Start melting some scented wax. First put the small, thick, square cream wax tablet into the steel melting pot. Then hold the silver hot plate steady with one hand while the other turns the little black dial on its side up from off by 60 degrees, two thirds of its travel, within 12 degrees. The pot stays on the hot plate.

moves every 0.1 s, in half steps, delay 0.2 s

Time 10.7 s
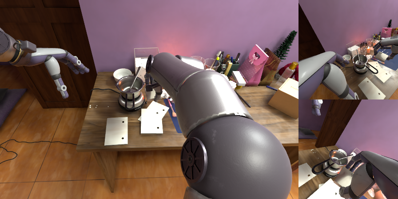C545 R503609374492598520462478590056t516514637i526588638m506585638r489528571 L440591364544590494483502402106t517512636i528385637m506384638r482384634

R441500546528478487500 L492552600495494468500
R441502546528478489500 L494554598495496468500
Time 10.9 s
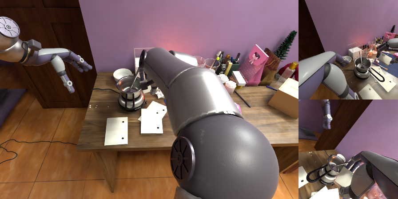C545 R498606378495595529454472584056t516514637i526588638m506585638r489528571 L440597375553584493485501401106t517512636i528385637m505384638r482384634

R441504548528480489500 L502560590496496472500
R443506548526480488500 L515568576497494476500
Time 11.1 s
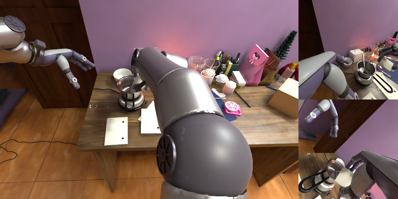C545 R493606383497593537448467578056t516514637i526588638m505585638r489528571 L439601383561579492486501401106t517512636i528385637m506384638r482384634

R453518548521484491500 L529574553497496480500
R466528549515488494500 L538576532499496486500
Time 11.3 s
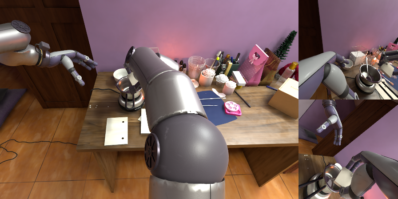C545 R485607390498588548439461568056t516514637i526588638m505585638r489528571 L440609396570571491488500401106t517512636i528385637m506384638r482384634

R482532539510492498500 L544572514
R494530528 L548568503
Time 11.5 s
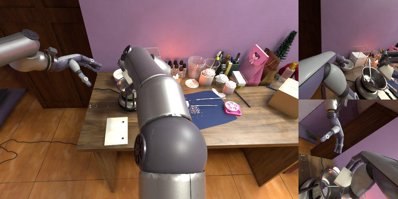C545 R481608394498585553434459563056t516514637i526588638m506585638r489528571 L442615400574567491488500401106t517512636i528385637m505384638r482384634

R499518515 L542556496
L530540495
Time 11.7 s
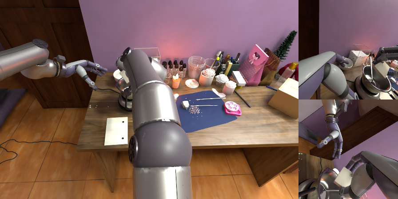C545 R478612399497583556432457559056t516514637i526588638m506585638r489528571 L448625402576565492489500401106t517512636i528385637m505384638r482384634

R500500500t500512499r500500499 L514520497
hold
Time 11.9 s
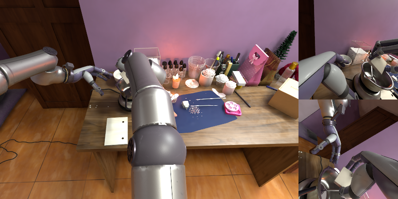C545 R478614400497582557432457559056t516514637i526588638m505585638r489528571 L453630401576565492490500401106t517512636i528385637m505384638r482384634

hold
hold
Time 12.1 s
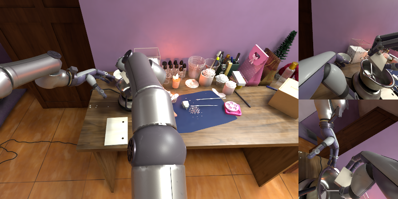C545 R478614400497582557432457559056t516514637i526588638m506585638r489528571 L454632401576565492490500401106t517512636i528385637m505384638r482384634

R500514502
R499528506
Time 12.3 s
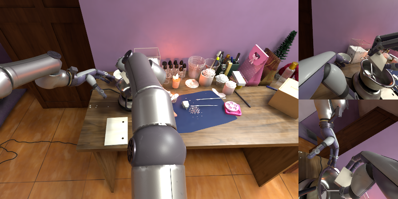C545 R478614400497582557432457559056t516514637i526588638m505585638r489528570 L454632401576565492490500401106t517512636i528385637m506384638r482384634

R499530506
R498522502
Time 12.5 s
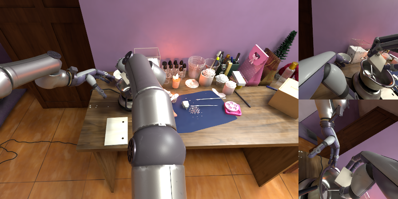C545 R478617401497583556432457559056t516514637i526588638m506585638r489528570 L454632401576565492490500401106t517512636i528385637m506384638r482384634

R500520500
R500518500502500500500
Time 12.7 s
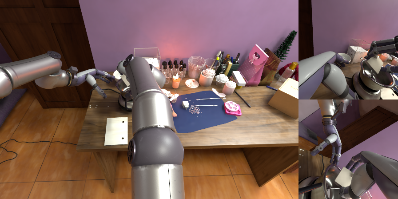C545 R478619401497582556432457559056t516514637i526588638m506585638r489528570 L454632401576565492490500401106t517512636i528385637m505384638r482384634

R500512500
R500504500
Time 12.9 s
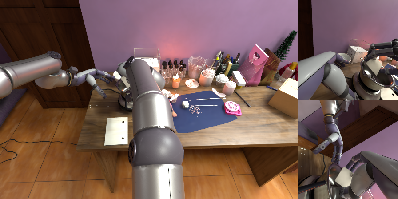C545 R478622401497582557432457559056t516514637i526588638m505585638r489528570 L454632401576565492490500401106t517512636i528385637m505384638r482384634

hold
hold
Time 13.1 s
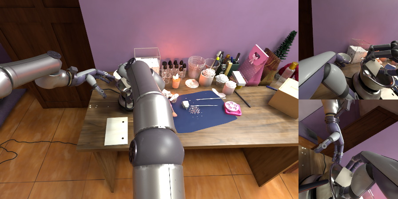C545 R478622401497582557432456559056t516514637i526588638m505585638r489528570 L454632401576565492490500401106t517512636i528385637m506384638r482384634

Rt500506499i500497499m500497499
Rt501500500i500499500m500499500
Rt500499500i500501500m500501500
Rt500499500i500502500m500502500
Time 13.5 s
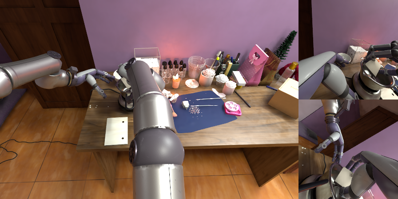C545 R478622401497582557432456559057t516514637i526588638m505586638r489528570 L454632401576565492490500401106t517512636i528385637m505384638r482384634

Rt500499500i500503500m500503500
Rt500498500i500503500m500503500
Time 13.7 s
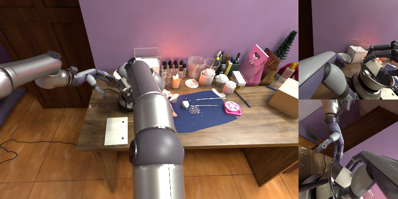C545 R478622401497582557432456559059t516512637i526589638m506586638r489528570 L454632401576565492490500401106t517512636i528385637m506384638r482384634

Rt500496500i500504500m500506500r500500507
Rt500497500r500501510
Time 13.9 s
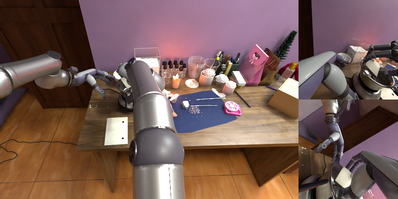C545 R478622401497582557432456559061t516512637i526590638m506588638r489528570 L454632401576565492490500401106t517512636i528385637m505384638r482384634

Rt500499500r500502513
Rr500502510
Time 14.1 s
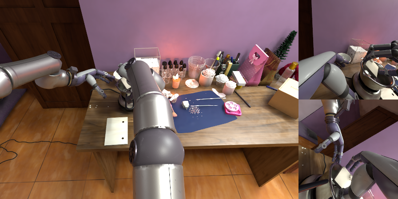C545 R478622401497582557432456559066t516509637i526593638m505591638r489528574 L454632401576565492490500401106t517512636i528385637m506384638r482384634

Rt500501500r500502507
Rr500501504
